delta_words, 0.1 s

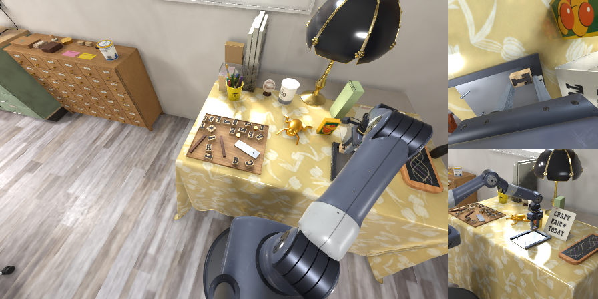R 610 692 476, 0 100 0, 37 0 93, 41. Base. Camera 751, 0 83 56, 100 0 0

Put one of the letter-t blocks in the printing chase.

R left 1 down 12 close 6 B500500500
